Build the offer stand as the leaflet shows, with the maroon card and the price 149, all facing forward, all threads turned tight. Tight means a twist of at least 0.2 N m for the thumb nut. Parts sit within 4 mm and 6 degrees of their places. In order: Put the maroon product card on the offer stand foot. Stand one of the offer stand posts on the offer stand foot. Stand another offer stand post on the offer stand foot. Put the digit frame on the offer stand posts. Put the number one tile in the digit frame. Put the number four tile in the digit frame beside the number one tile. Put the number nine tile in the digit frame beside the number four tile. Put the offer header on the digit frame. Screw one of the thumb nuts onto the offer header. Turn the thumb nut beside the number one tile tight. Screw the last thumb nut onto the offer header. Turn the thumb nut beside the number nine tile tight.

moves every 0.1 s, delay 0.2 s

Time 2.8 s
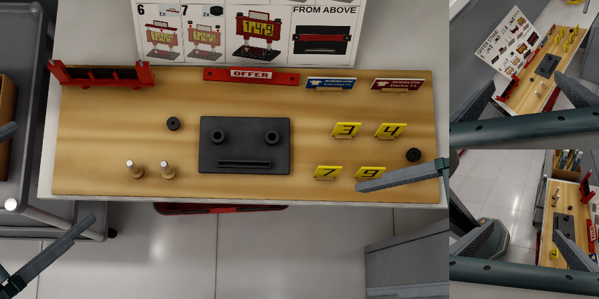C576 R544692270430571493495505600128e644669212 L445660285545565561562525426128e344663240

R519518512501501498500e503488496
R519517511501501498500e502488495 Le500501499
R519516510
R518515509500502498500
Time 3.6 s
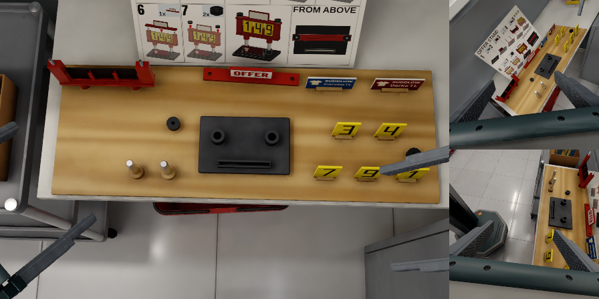C576 R556704277432573494497505600128e645664209 L445660285545565561562525426128e344663240

R509506502501501499500
R506504501
R504502501
hold
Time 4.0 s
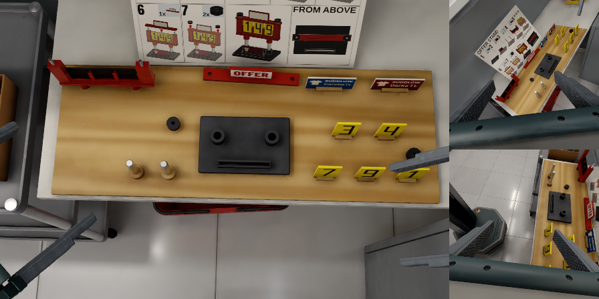C576 R559707279433574496498505600128e646665207 L445660285545565561562525426128e344663240

hold
hold
hold
hold
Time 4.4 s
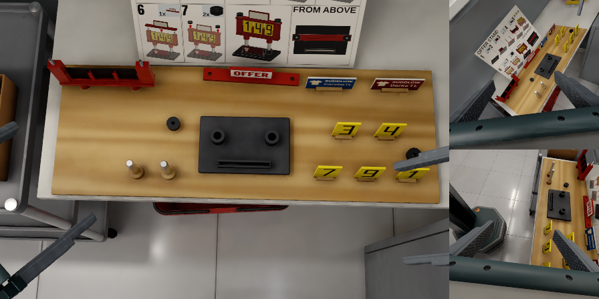C576 R560707279433574496499504600128e646665207 L445660285545565561562525426128e344663240

R499498498
R498498497
hold
R499498498
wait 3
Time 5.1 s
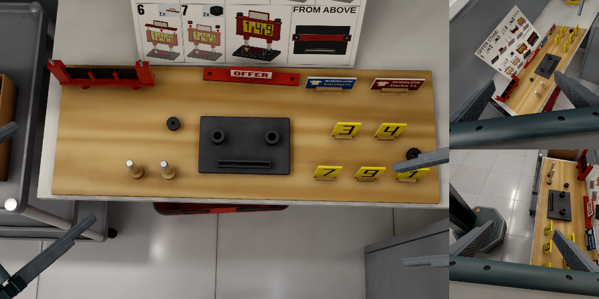C576 R560707279433574496499504600128e646665207 L445660285545565561562525426128e344663240

R499498499 L499498499
R499493499e499494502 L499493499e500495500
R499485499e499486502 L499485499e500487500
R499475499e499476502 L500475499e500477500
R499468498e499470502 L500468498e501471501
R499464498e499468502 L499464498e502467502
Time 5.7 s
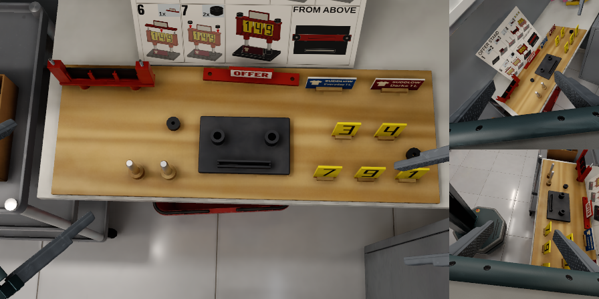C576 R560703279433574496499504600128e646661207 L445656285545565561562525426128e344659240

R500463498e499468502 L499463498e502467502
R500466499e499469502 L499466499e501469501
R500472499e499470502 L499472499e499473499
R499482499e499479502 L499482499e499481498
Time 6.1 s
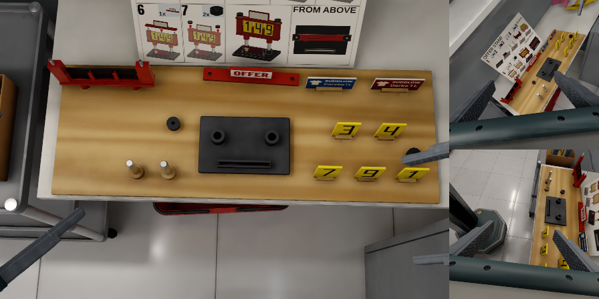C576 R560692279433574496499504600128e646651207 L445645285545565561562525426128e344648241

Le499491499
R499496499
hold
hold
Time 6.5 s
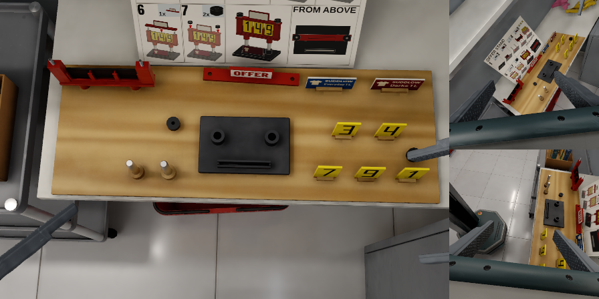C576 R560688279433574496499504600128e646646207 L445641285545565561562525426128e344643240

hold
hold
B502499500
B510496498
B523492495
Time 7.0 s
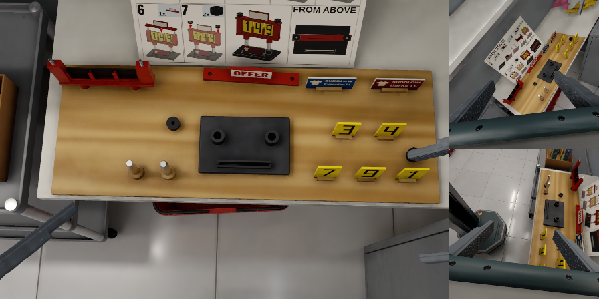C576 R560687279433574496499504600128e646646207 L445640285545565561562525426128e344643241

B534488492
B539486491
B537486491
B529489493
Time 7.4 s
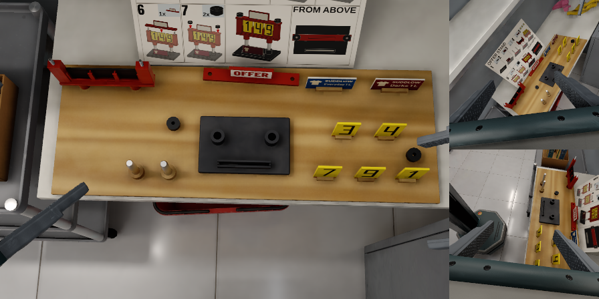C576 R566687288433574497501504600128e652646217 L451640297547565560561525425128e351644257

B515494496
hold
hold
hold
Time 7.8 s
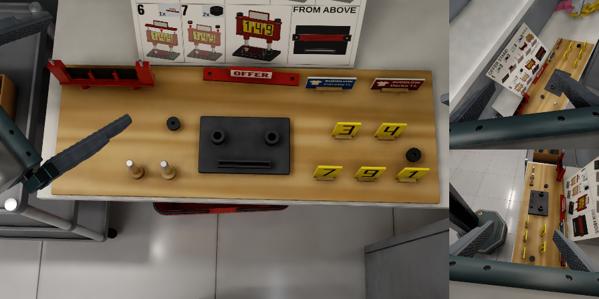C576 R574689299432574498502505600128e656646222 L459641310547566558560525424128e355643266

hold
hold
hold
hold
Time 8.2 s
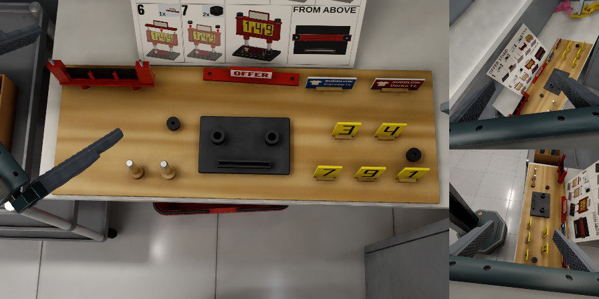C576 R572687296433574499502504600128e656646222 L457640306547565559560525424128e355643266

hold
hold
hold
hold
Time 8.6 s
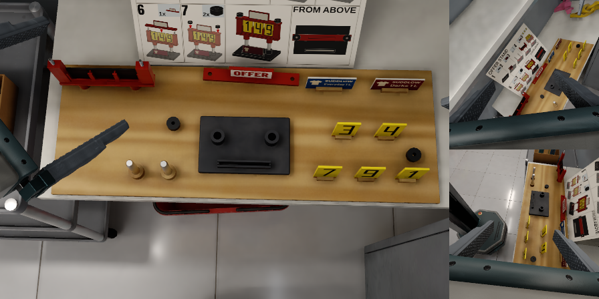C576 R573687297433574498502504600128e656646222 L458640308547565559560525424128e355643266

hold
hold
R499511509500500499460 L498515497499499500460
R499523521500500499460 L497532496497499500460
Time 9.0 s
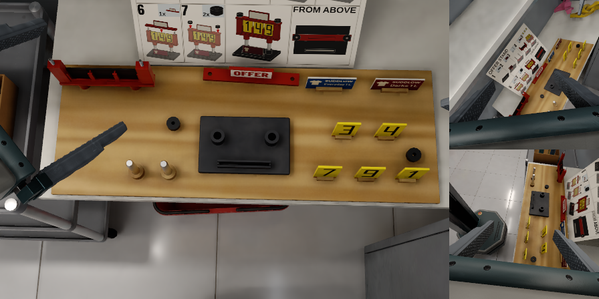C576 R572688297433574498502504600128e656646222 L457640308547565559560525424128e355643266

R499537534500500498460 L497550496496498499460
R499545542500500498460 L497560498495498499460
R499549546501500498461 L498566498494498499464
R499550546501500498500 L498567497494498499500
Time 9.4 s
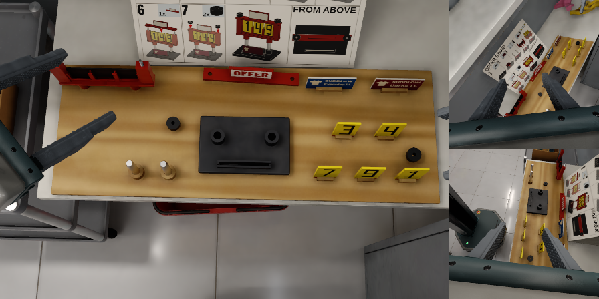C576 R573693303433574498502505600079e654648227 L457648307547567558561523424076e354648264

R500550546501501497500 L499567497494498499500
R500550546e474518542 L498567498494498499500e492536480
R500550546501501497500 L499568499494498499500e493534480
R500550547501501497500 L498568499494498498500
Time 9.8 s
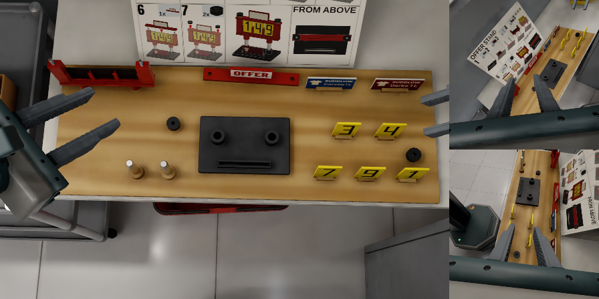C576 R573711320435576498502505600040e646656243 L457673307546570554563517424040e350663257

R500551547 L498568500494498498500
R500549546501500497500 L498568499494498498500
R500544540 L498568499494498498500
R500535532501501497500 L497567499495497498500
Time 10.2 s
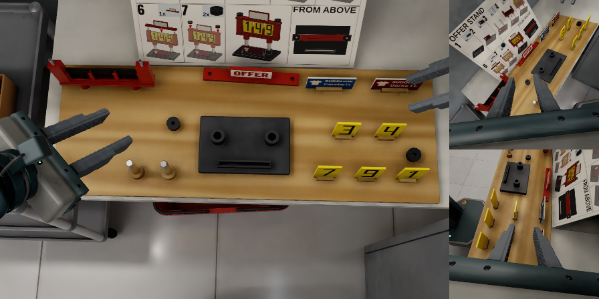C576 R573726333436577498502505600040e639660253 L456692308546573551565511425040e348672252

R500523520501501498500 L496567498495497498500
L496565497495498499500e500525481
R500503503 L496557496495498499500
L496547496496498499500
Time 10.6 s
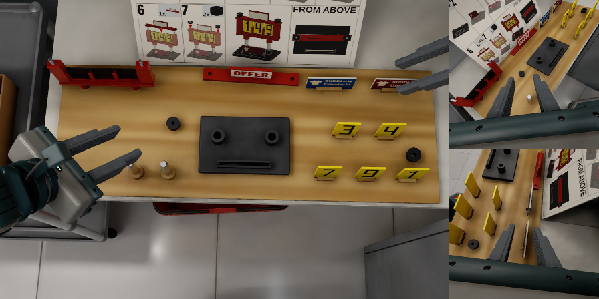C576 R573739345438578498502504600040e628667264 L456717308547575547567504426040e347684243

L497530497
hold
L499505499
hold
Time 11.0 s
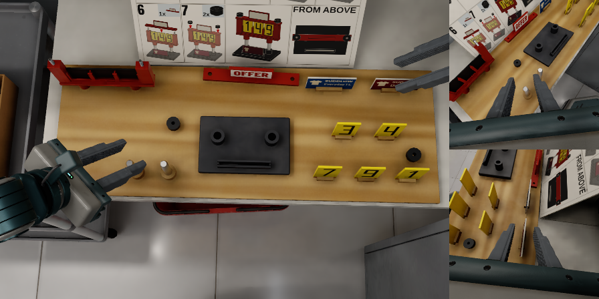C576 R573739346438579499503504600040e627667264 L455730307547576544568500427040e347688240

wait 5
L500498498
hold
hold
hold
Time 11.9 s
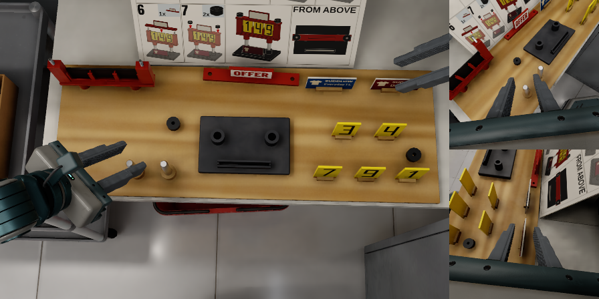C576 R573739346438579499503504600040e627667264 L454732307547577544569500427040e347688239

R500511499
R500522499499500500500
R499526499
R499522499
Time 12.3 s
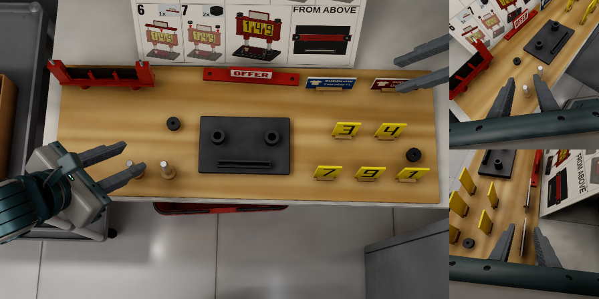C576 R573741346438579499503504600040e627668264 L454732307547576544569500427040e347688239

R499513499
hold
hold
R500500498500500500460
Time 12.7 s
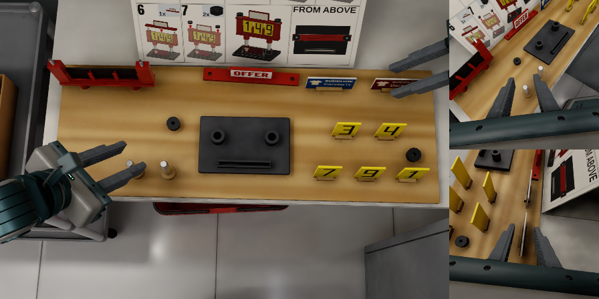C576 R573748346438579498503505600040e624672265 L454732307547577544569500427040e347688239

hold
R500499499
hold
hold
